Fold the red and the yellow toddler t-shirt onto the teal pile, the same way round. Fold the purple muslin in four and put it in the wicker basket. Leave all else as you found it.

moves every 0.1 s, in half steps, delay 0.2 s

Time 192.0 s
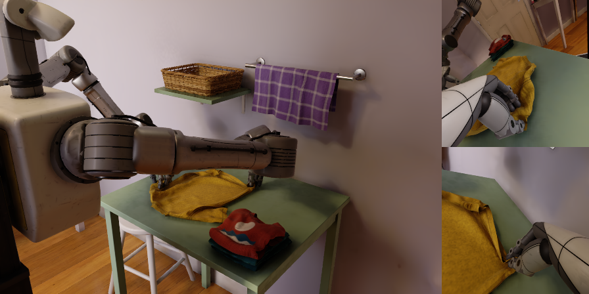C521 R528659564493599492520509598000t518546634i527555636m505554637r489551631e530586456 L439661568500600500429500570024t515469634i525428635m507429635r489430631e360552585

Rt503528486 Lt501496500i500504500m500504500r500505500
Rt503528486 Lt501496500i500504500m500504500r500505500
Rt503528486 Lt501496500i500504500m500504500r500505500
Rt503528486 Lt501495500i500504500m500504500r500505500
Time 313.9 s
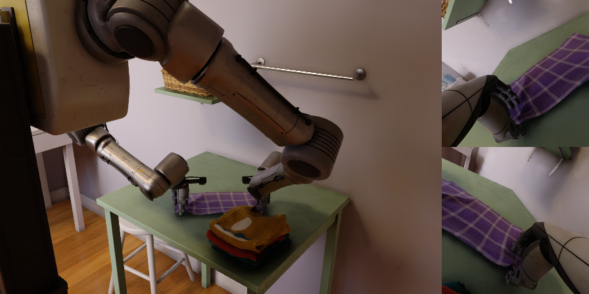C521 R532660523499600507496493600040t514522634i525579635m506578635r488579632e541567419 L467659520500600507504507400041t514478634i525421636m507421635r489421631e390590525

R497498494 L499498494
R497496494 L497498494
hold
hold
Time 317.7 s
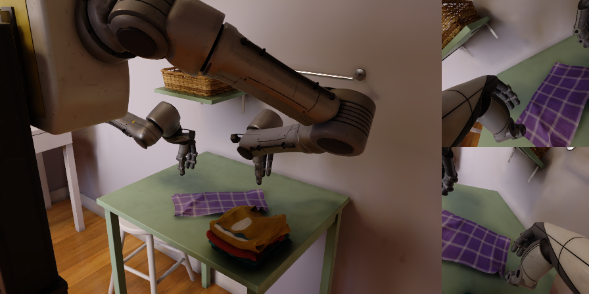C521 R529630517500600500517500599040t514523634i525579635m506578635r488579632e552552412 L470630533500600500466500406040t514477634i525421636m507421635r489421631e383571550

hold
B501504500
B505516500
B510531500
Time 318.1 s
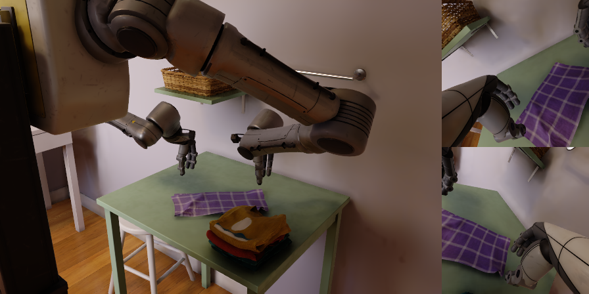C521 R529630517500600500517500599040t514523634i525579635m506578635r488579632e553552412 L470630533500600500466500406040t514477634i525421636m507421635r489421631e383571550

R491500509498500498500 B514543500
B515549500
B515548500
R501496494 B512539500
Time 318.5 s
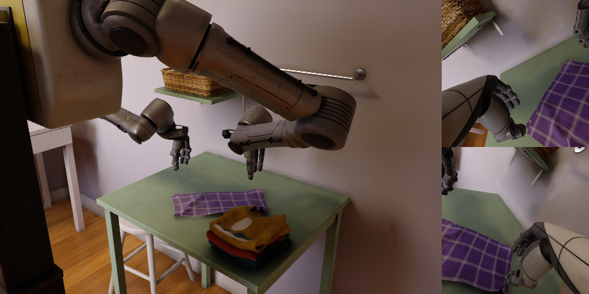C521 R521630530500600500517500599040t514523634i525579635m506578635r488579632e546552423 L462630545499600501466500406040t514477634i525421636m507421635r489421631e376571560

B508525500
hold
hold
hold
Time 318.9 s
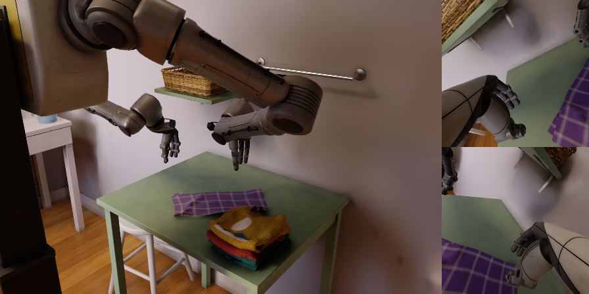C521 R512630544500600499517501599040t514523634i525579635m506578635r488579632e537552437 L453630559500600500466500406040t514477634i525421636m507421635r489421631e367571575

hold
hold
hold
hold
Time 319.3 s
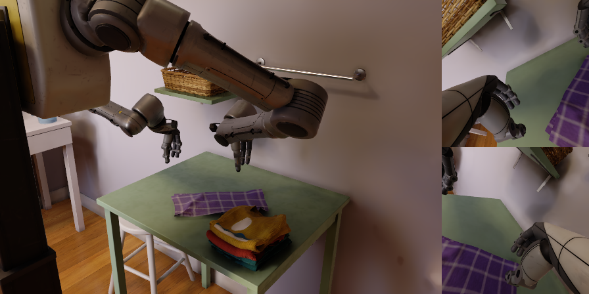C521 R514630541500600500517500599040t514523634i525579635m506578635r488579632e537552437 L454629557499600501466500406040t514477634i525421636m507421635r489421631e367571575

hold
hold
hold
R495498494500504500500 L506498501500506500500
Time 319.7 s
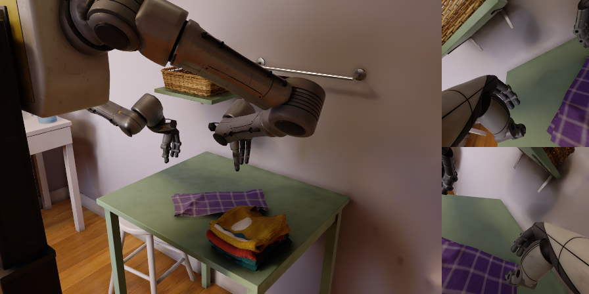C521 R513630542500600500517500599040t514523634i525579635m506578635r488579632e537552438 L454630558500600500466500406040t514477634i525421636m507421635r489421631e367571575

R491498489500508500500 L515500504500514500500
R486500479500514500500 L525500507500522498500
R483500474500518500500 L533500506498528498500
R481500474502520502500 L537500506498532498500
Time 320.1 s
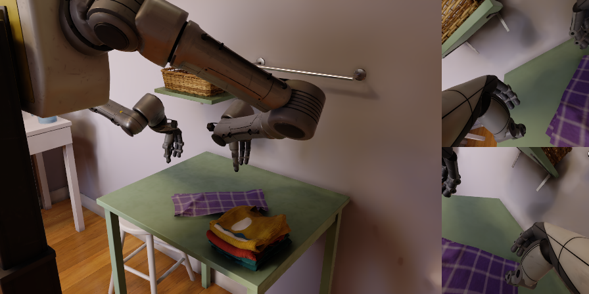C521 R512630541500600500520500598040t514523634i525579635m506578635r488579632e536553436 L456630558499600500461500408040t514477634i525421636m507421635r489421631e368570576

R483504476502520502500 L537502506498532498500e513470523
R483506476500520502500 L535504506500532498500e514472521
R483504476500520500500 L533504504498532496500e512474519
R485504477500520500500 L532504500498532496500
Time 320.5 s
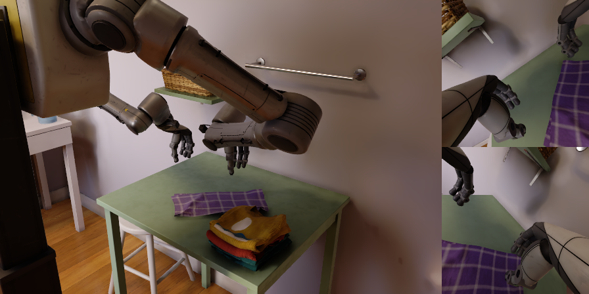C521 R509630535498600501535500594040t514523634i525579635m506578635r488579632e533558431 L464630560500600499440499420040t514477634i525421636m507421635r489421631e370565580

R486506479500520500500 L532504498498532498500
R486506479500520502500 L532506496498532498500
R488506481500520502500 L530506495498532498500
R490508481500520500500 L527506493498532496500
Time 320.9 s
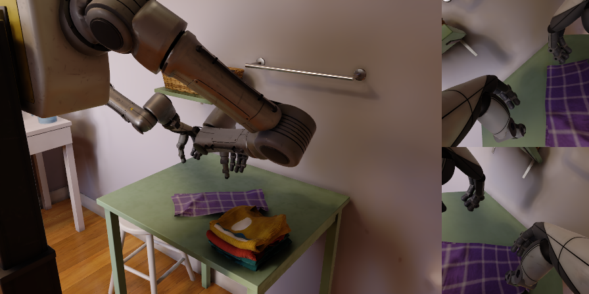C521 R506632531498600502549500587040t514523634i525579635m506578635r488579632e529564428 L472632560501600498422499437040t514477634i525421636m507421635r489421631e373560583

R490508483502520500500e483518496 L529508489498530496500e521482508
R490512483502520502500 L532510484498530498500
R490514483502520502500 L536514480498532498500
R492520481502522500500 L540518478498532498500
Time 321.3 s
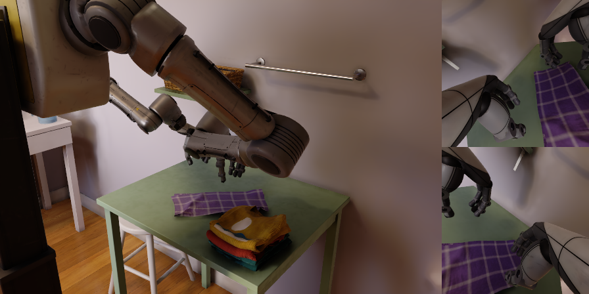C521 R504634527497600503562499579040t514523634i525579635m506578635r488579632e526568425 L479634558502600496410500456040t514477634i525421636m507421635r489421631e377557585

R492522483502522500500 L539522474498532498500
R492524483502522500500 L539522474498530496500
R492526485502522500500 L537524474498530496500
R493526487502522500500 L534524478496532498500
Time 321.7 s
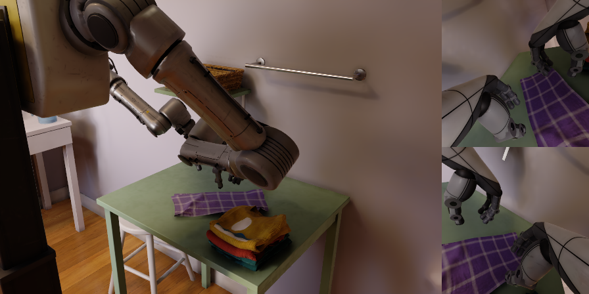C521 R503638524497600505572499569040t514523634i525579635m506578635r488579632e520574423 L486638554501600495403500476040t514477634i525421636m507421635r489421631e385555584

R493526489502522500500 L528526481498532498500
R493526493502522502500e474522505 L521524486498530498500
R495528494502520502500e477520509 L513528489498528498500
R496534498502516500500e475520511 L510532495498520498500
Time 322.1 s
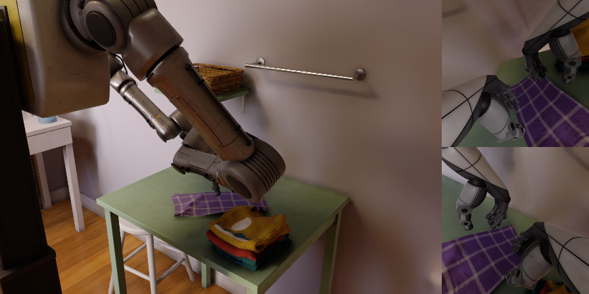C521 R501644521497600507584499555040t514523634i525579635m506578635r488579632e513580422 L495645549501600493400501503040t514477634i525421636m507421635r489421631e395553581

R494540501500514498500e473522515 L507538493500514498500
R492536503500510498500 L502534496500510500500
R492524503500508500500 L498524498500506500500
R494512501 L500510500
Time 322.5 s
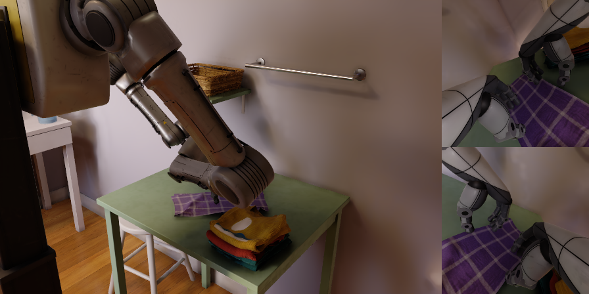C521 R501652521498600508590498544040t514523634i525579635m506578635r488579632e508585423 L497652547500600492401502517040t514477634i525421636m507421635r489421631e402553578

R496502500 L498504498500502500500
hold
hold
hold
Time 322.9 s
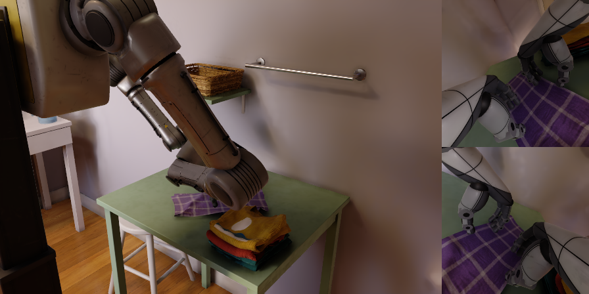C521 R500655522498600508591499542040t514523634i525579635m506578635r488579632e505587424 L497655547500600491402502520040t514477634i525421636m507421635r489421631e404554576

hold
R498504500 L498504498
R498510500 L498510500
R498516500 L496516500
R498520502 L496520502
R498522502 L498520500
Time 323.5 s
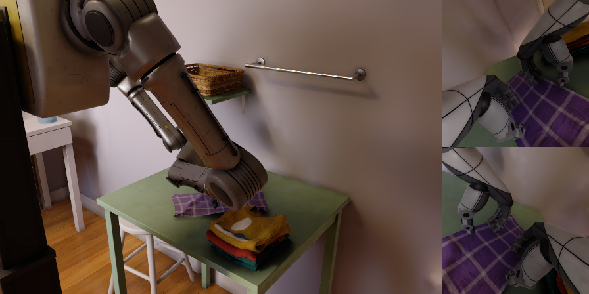C521 R500656522498600508591499542040t514523634i525579635m506578635r488579632e505587425 L497656547500600491402502520040t514477634i525421636m507421635r489421631e404555576

R498518500 L498518500
R498514500 L498514500
R498508500 L498508500
R498504500 L498502498
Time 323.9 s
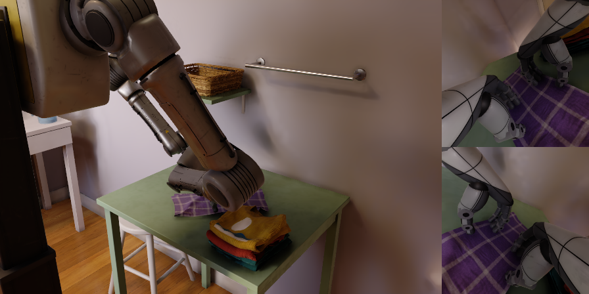C521 R500660522498600508591499542040t514523634i525579635m506578635r488579632e503588425 L497660548500600491402502520040t514477634i525421636m507421635r489421631e405557573

hold
L498502500
hold
Rt500502500i500499500m500499500r500498500 Lt500498500i500503500m500502500r500501500
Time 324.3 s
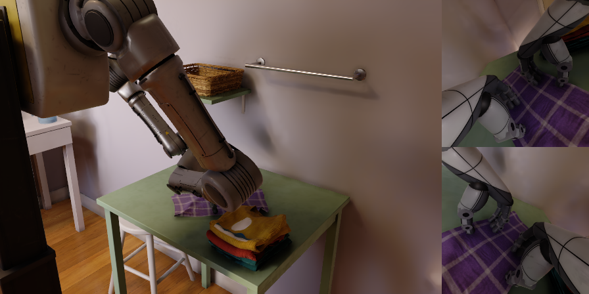C521 R500662523498600508591499542039t514523634i525579635m506578635r488579632e503588426 L497661548500600491402501519040t514477634i525421636m507421635r489421631e405558573

Rt501505500i500496500m500496500r500495500 Lt501495500i500506500m500505500r500505500
Rr500495500 Li500506500m500505500
Rt501505500i500496500m500496500r500494500 Lt501495500i500506500m500505500r500505500
Rt501505500i500496500m500496500r500494500 Lt501495500i500506500m500505500r500505500
Ri500496500m500496500r500494500 Lt501495500i500506500m500505500r500505500
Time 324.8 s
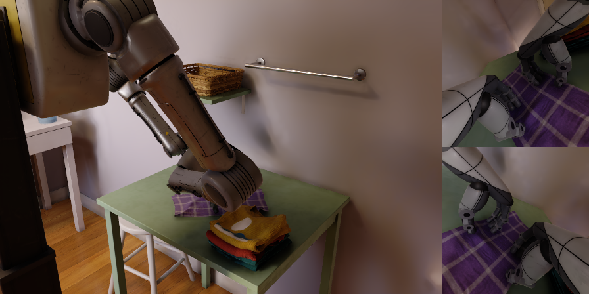C521 R500662523498600508591499542032t515527634i525575635m506575635r488574632e503588426 L497661548500600491402501519032t514475634i525427636m507425635r489425631e405558573

Rt501505500i500496500m500496500r500494500 Lt501495500i500506500m500505500r500505500
Rt501505500i500496500m500496500r500494500 Lt501494500i500506500m500505500r500505500
Rt501505500i500496500m500496500r500494500 Lt501494500i500507500m500506500r500505500
Rt501505500i500495500m500496500r500494500 Lt501494500i500507500m500506500r500505500
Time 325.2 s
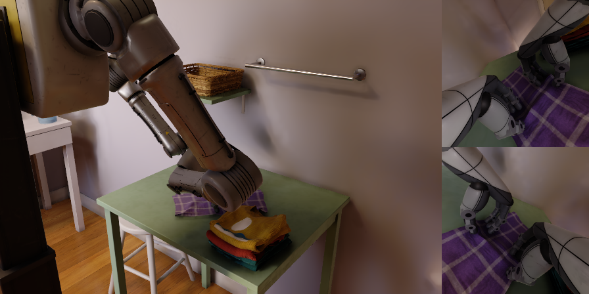C521 R500661523498600508591499542023t515531634i525570635m506570635r489566632e503588426 L497661548500600491402501519022t515471635i525435636m507431636r489431631e405558573

Rt501505500i500495500m500495500r500494500 Lt501493500i500507500m500506500r500505500
Rt501505500i500495500m500495500r500494500 Lt501493499i500507499m500506499r500505500
Rt501506500i500494500m500495500r500494500 Lt501493499i500508498m500507499r500505500
Rt501506500i500494500m500495500r500494499 Lt501494500m499506500r500505500
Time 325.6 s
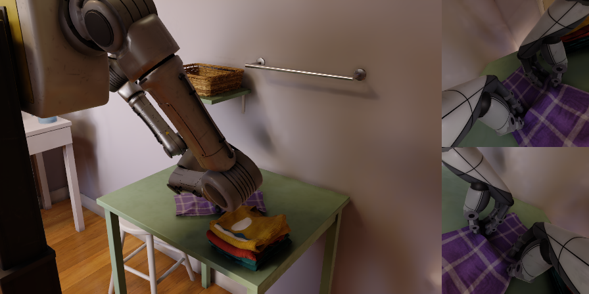C521 R500661523498600508591499542014t516536635i525565636m506566635r489559632e503588426 L497661548500600491402502520009t516464635i525442637m507437636r489438631e405558573

Rt501507500i500493500m500495500r500495499 Lm499506500r500505500
Rt501508499i500492499m500494500 Lt501494500m500501500r500505500
Rt501509499i500492499m500494500 Lt501492499r500505500
Rt501508499i499492498m500499499 Lt501491499
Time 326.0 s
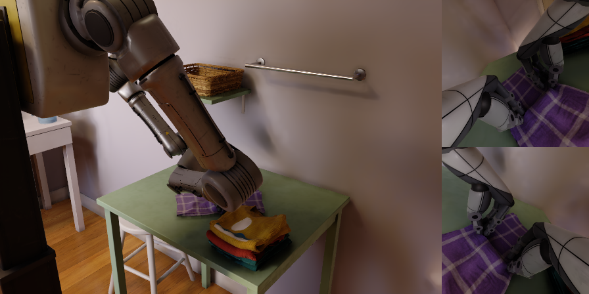C521 R500661523498600508591498542005t517540636i525560637m507562636r488552631e503588426 L497661548500600491402502520000t517460635i526447635m506442636r489444631e405558573

Rt501509497i498494498m500496498 Lt502486495i498506498m499506498
Rt503521492i496487495m499492497 L498504500t503475490i496512495m499510496
Rt504531486i495481492m499489496 Lt504469484i495517492m499513494
Rt504534484i495480491m499489495 Lt503472486
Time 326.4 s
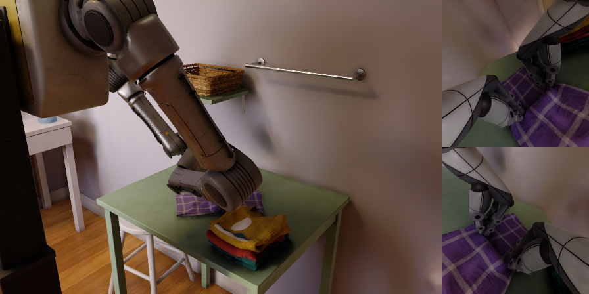C521 R500661523498600508591498542000t517543636i526557637m507560636r488551631e503588426 L497661548500600491402502520000t518454635i526447635m507442636r489448631e405558573

Rt504533485i496479491 Lt503473486i495519491
Rt504533485 Lt503474487i496521491m499505498
Rt504532485 Lt503474487
Rt504532485 Lt503475488
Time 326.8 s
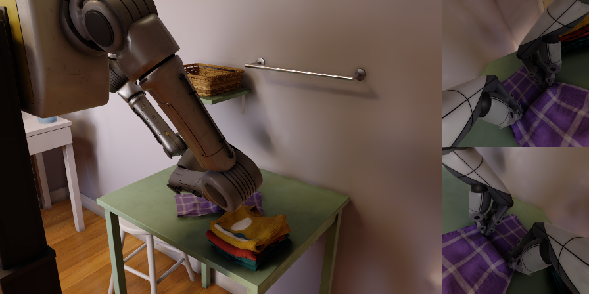C521 R500661523498600508591498542000t517545635i525557637m506557635r489551631e503588426 L497662548500600491402502519000t518451633i525444636m506449633r489448631e405558572

Rt504532485 Lt503474487
Rt504532485 Lt503474487
Rt504532485 Lt503474487
Rt504532485 Lt503474487
Rt504532485 Lt503474487
Rt504532485 Lt503474487
Rt504532485 Lt503474487
Rt504532485 Lt503474487
Rt504532485 Lt503474487
Rt504532485 Lt503474487
Rt504532485 Lt503474487
Rt504532485 Lt503474487
Rt504532485 Lt503474487
Rt504532485 Lt503474487
Rt504532485 Lt503474487
Rt504532485 Lt503474487
Rt504532485 Lt503474487
Rt504532485 Lt503474487
R498498496t504532485 L498496500t503474487
R498492496t504532485e508494503 L498490500t503474487
R500482498t504532485 L498480500t503474487
R500476500t504532485 L498474498t503474487
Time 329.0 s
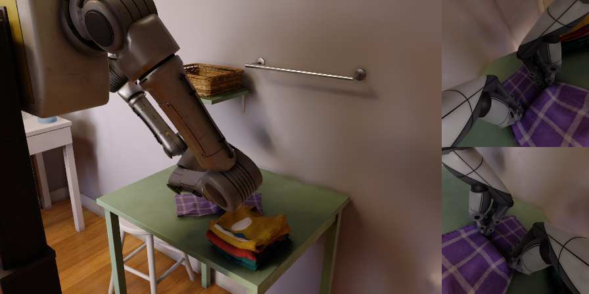C521 R500661523498600508591498542000t518545635i525557637m506557635r489551631e503588426 L497661548500600491402502519000t518451633i525445636m506450633r489448631e405558573

R498472500t504532485 L496472498t503474487
R498472498t504532485 L496474498t503474487
R498474498t504531485 L498474498t503474487
R500476498t504531485 L498474500t503474487
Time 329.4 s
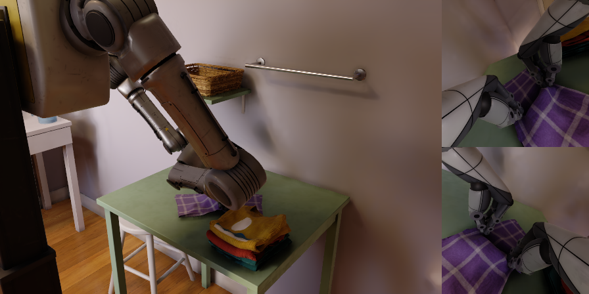C521 R500657523498600508591499542000t518545635i525557637m506557635r489551631e505587425 L497657548500600491402502519000t518451633i525445636m506450633r489448631e404555575

R500474498t504531485 L498474500t501487495i497510496m501500500r500496500
R498474500t504531485 L498476500t501487495
R498476500t504531485e511492505 L498476498t502490496i498508496m500499500r500497500
R498480498t504531485 L498480498t501495498i499506498m500499501
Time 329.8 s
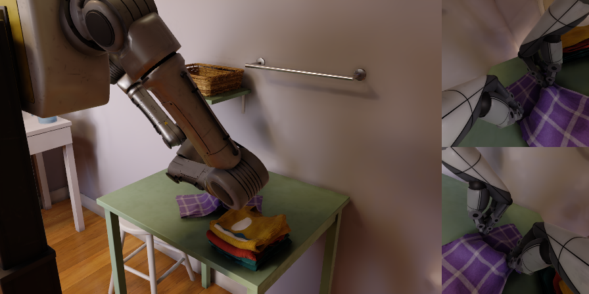C521 R500652522498600508591498542000t518545635i525557637m506556635r489551631e506586424 L497652548500600491402502519000t518452633i525445636m506450633r489448631e403552578

R498484498t504531485 L498484500t500498498i500504498m500498501
R498490498t504531485 L498490498t500501499i499503499m500497501
R498494500t504531485 L498494498m500498501
Rt504531485
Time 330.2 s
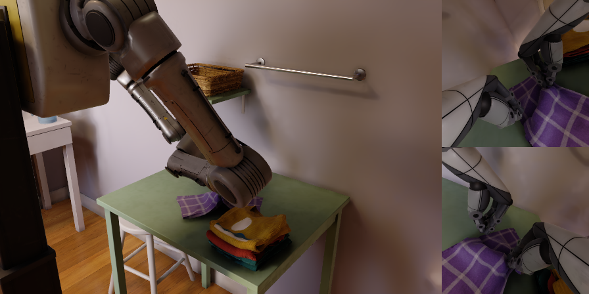C521 R500648522498600508591499542000t518545635i525557637m506556635r489551631e507585424 L497648548500600491402502519000t518452633i526443636m506448634r489445631e403549580

Rt504531485 Lm500498501
Rt504531485 Li500502499
Rt504531485 Lt500499500
R498500496t504531485 L498498498t499506501i501495501m500492502r500494501
R499504494t504531485 L498498496t497518502i502484502m500486502r500485501
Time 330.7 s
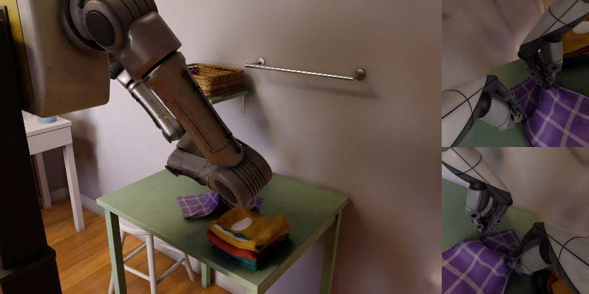C521 R500647522498600508591499542000t518545635i525557637m506556635r489551631e507585425 L497647548500600491402502519000t518454633i526444636m506447634r489445631e403548580

R499508492t504531485 L497498494502502500500t496525500i501479501m500476501r500481500
R499512492t504531485 L497498494t497521500i500481499m500483500r500480499
R499514490t504531485 L497500494502502498500t498511499i498488498m500487499r500488499
R499516490t504531485 L497500492502504498500i498495499
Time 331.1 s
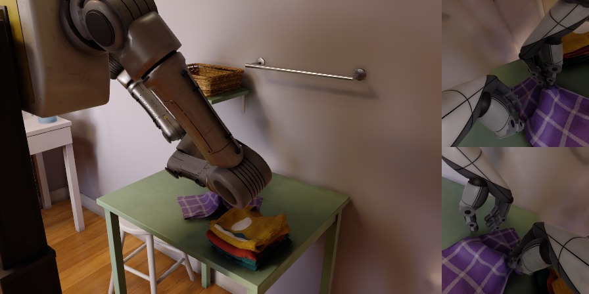C521 R500649521498600508591499542000t518545635i525557637m506556635r489551631e507585424 L497647548500600492402502520030t515473634i527426637m506428636r489428632e403548580

R499518490t504531485 L495502490502504498500
R497518492t504531485 L497504490504504498500e508502495
R497516494t504531485 L497508490504504498500e509504493
R499514494t504531485 L497510490504504500500t500499500i500501499e507508491
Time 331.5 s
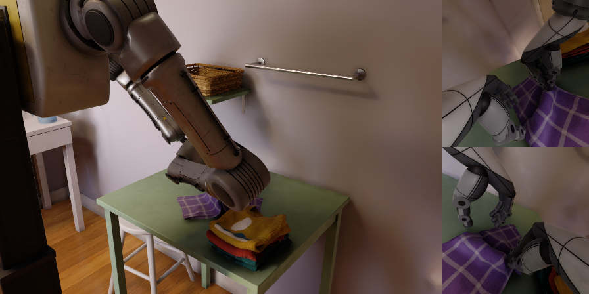C521 R500652520498600508591499542000t518545635i525557637m506556635r489551631e506586422 L497647547501600493403503522045t514480633i525418636m506419635r489419631e403549580

R499512494t504531485 L495514489502504500500
R498510496t504531485 L497516490502504498500t500499501
R498508498t504531485 L497518492502504498500
R498506498t504531485 L495520494502504498500
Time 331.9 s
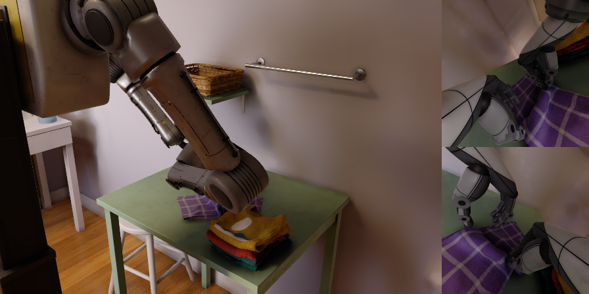C521 R500656518498600508591499542000t518545635i525557637m506556635r489551631e505586421 L497650545501600496403503525044t514480633i525419635m506419635r489419631e403551578

R498504498t504531485 L497520494
Rt504531485 L498520498
Rt504531485 L498520500
Rt504531485 L498518500
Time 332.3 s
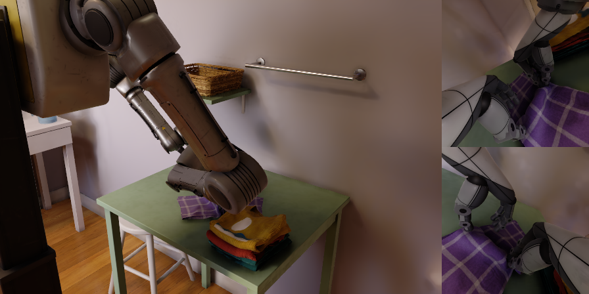C521 R500657518498600508591499542000t518545635i525557637m506556635r489551631e505587421 L497655543503600497404504528044t514479634i525419635m506419635r489419631e403555576

Rt504531485 L498514498
Rt504531485 L498510498
Rt504531485
Rt504531485
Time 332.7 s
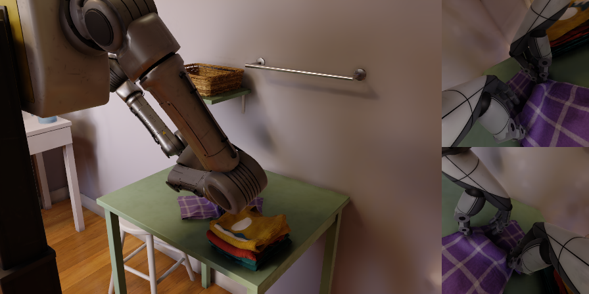C521 R500657518498600508591499542000t518545635i525557637m506556635r489551631e505587421 L497659543503600497404504528044t514479634i525419635m506419635r489419631e403558573

Rt504531485
Rt504531485
Rt504531485 L498500500
Rt504531485 L498502500
Rt504531485 L498502498
Rt504531485 L500504498
Rt504531485 L502506498
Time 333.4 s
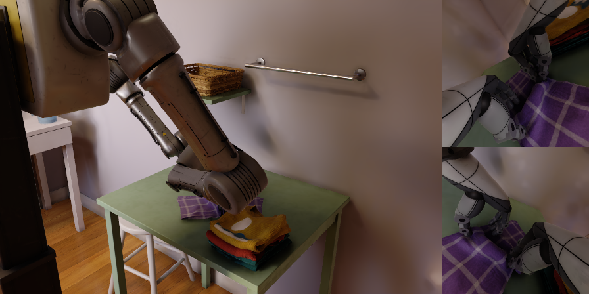C521 R500657518498600508591499542000t518545635i525557637m506556635r489551631e505587421 L497660543503600497404504528044t514479634i525419635m506419635r489419631e403559573

Rt504531485 L502506498
Rt504531485 L502506498
Rt504531485
Rt504531485 L498506500500500500500
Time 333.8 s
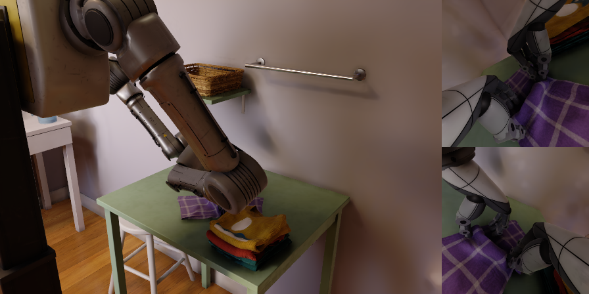C521 R500657518498600508591499542000t518545635i525557637m506556635r489551631e505587421 L497661543503600497404504528044t514480634i525419635m506419635r489419631e404560572

Rt504531485
Rt504531485 Lt500498499
Rt504531485
Rt504531485 Lt500497499
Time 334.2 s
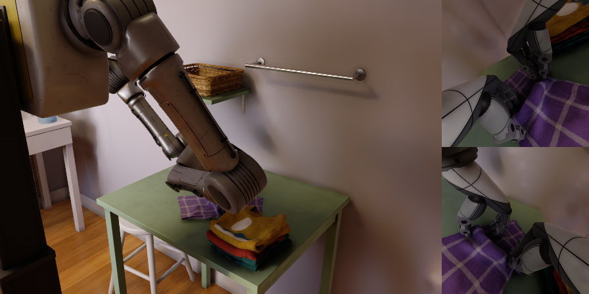C521 R500657518498600508591498542000t518545635i525557637m506556635r489551631e505587421 L497661543502600497404503528045t513480634i525419635m506419635r489419631e405559571

Rt504531485 Lt500496500i500501500r500502500
Rt504531485 L500504498t501488499i499505500m500503500r500505500
Rt504531485 Lt502478496i499511498m500506499
Rt504531485 Lt503471493i499515497m500509498
Rt504531485 Lt502476493i499514497m500509498r500504500
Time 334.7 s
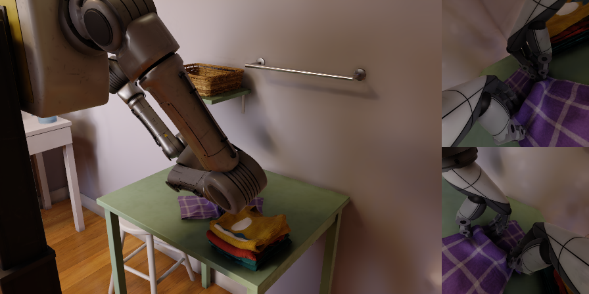C521 R500657518498600508591498542000t518545635i525557637m506556635r489551631e505587421 L497661543502600497404502528041t514478633i525421635m506420635r489421631e405559571

Rt504531485 Lt500485495i499510498m500509499r500506500
Rt504531485 Lt499492497i499507498m500507499r500507500
Rt504531485 Lt499493498i499508498m500507499r500506500
Rt504531485 Lt499492497i499509497r500505500
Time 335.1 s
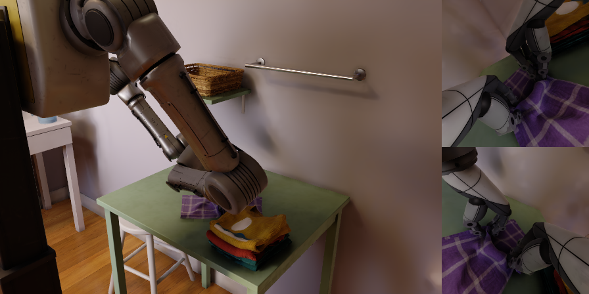C521 R500657518498600508591499542000t518545635i525557637m506556635r489551631e505587421 L498662543502600497404503528001t519451627i524436633m506430633r489427631e405560571

Rt504531485 Lt499491497i499510497m500505499r500504500
Rt504531485 Lt500490496i499511497m500505499r500504500
Rt504531485 Lt500490496i499512497
Rt504531485 Lt500489496i499513496m500505499r500502500
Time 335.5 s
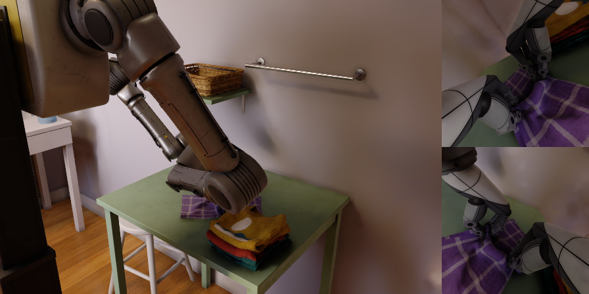C521 R500657518498600508591499542000t518545635i525557637m506556635r489551631e505587421 L498662543503600497404503528000t519450628i524435633m506435633r489434631e405560571

Rt504531485 Lt500488496m500505499r500502500
Rt504531485 Lt500487495i499514496m500506499r500502500
Rt504531485 Lt500487494i499515495m500506498r500502500
Rt504531485 L496502500t500486494m500507498r500502500
Rt504531485 Lt501485493i497515494r500502500
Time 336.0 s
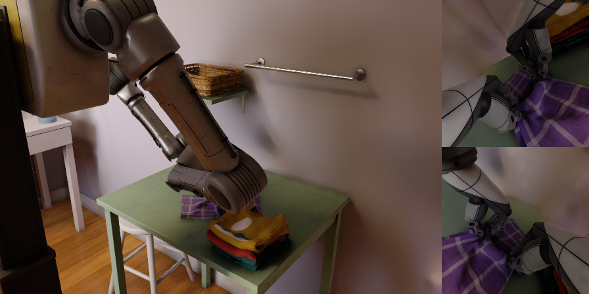C521 R500657518498600508591499542000t518545635i525557637m506556635r489551631e505587421 L498662543503600497404504528000t519450629i525436635m506437634r489438631e405560571

Rt504531485 Lt501485493m500508497r500502500
Rt504531485 Lt501485493i497516494
Rt504531485 Lt501485493
Rt504531485 Lt501485493r500501500
Rt504531485 Lt501484493
Rt504531485 Lt501484493
Rt504531485 Lt501484493
Rt504531485 Lt501484493
Rt504531485 Lt501484492
Rt504531485 Lt501484492i498517493
Rt504531485 Lt501484492m499508497
Rt504531485 L496498500t501484493
R498494500t504531485 L496492500t501484493
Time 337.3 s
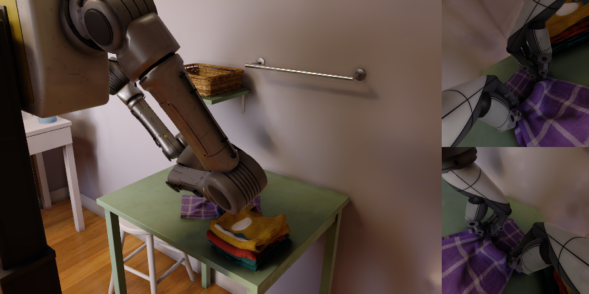C521 R500657518498600508591499542000t518545635i525557637m506556635r489551631e505587421 L498662543503600497404504528000t519450630i525436635m507438634r489442631e405560571

R498488500t504531485e509494505 L498484500t501484493m500508497r500501500
R498484498t504531485 L498474500t501484492i496517493
R498482498t504531485 L498470498t501483492i496518493m500508497
R498478498t504531485 L498470500t501483492
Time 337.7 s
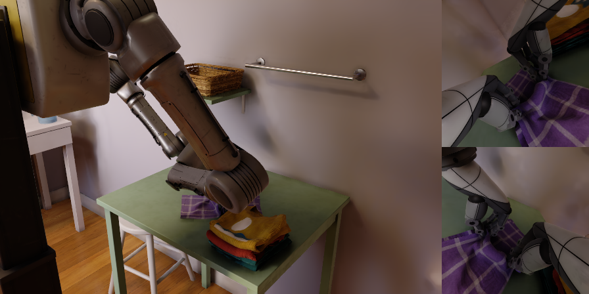C521 R500656518498600508591498542000t518545635i525557637m506556635r489551631e505586421 L497660544503600497404503528000t519450630i526436635m506439635r489442631e404559572

R498474500t504531485 L498470500t501483492
R500474500t504531485 L498472500t501483492r500501500
R498472500t504531485 L498472500t501483492
R498472500t504531485 L498470500t501482492
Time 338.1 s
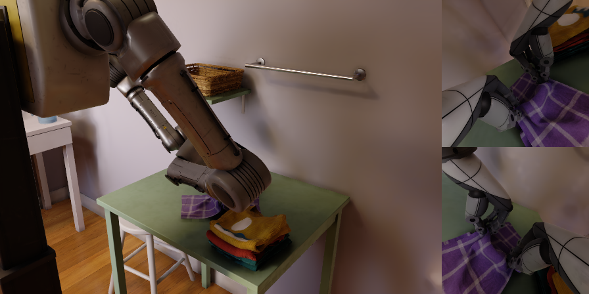C521 R500651518498600508591499542000t518545635i525557637m506556635r489551631e506585421 L497653544503600497404503528000t519450630i524436636m506440635r489443631e404555576

R498474500t504531485e511494507 L498474500t501482492
R498478500t504531485e511494507 L498478500t501482492i498519493
R498482500t504531485e507496505 L498482500t501482491m500508496
R498486500t504531485e504496504 L498486500t501482491r500501500
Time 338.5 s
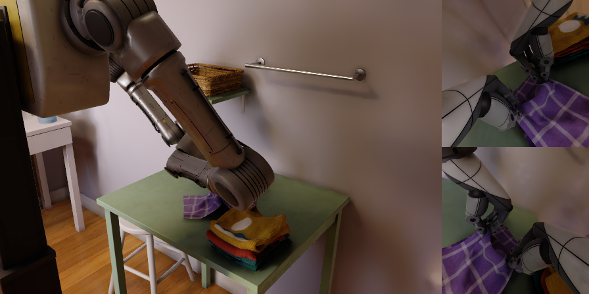C521 R500646518498600508591498542000t518545635i525557637m506556635r489551631e508584421 L498648544503600497404503528000t519450631i525436636m506440635r489444631e404550579

Rt504531485 Lt501482491
Rt504531485 Lt501481491
Rt504531485 Lt501481491
Rt504531485 Lt501481491
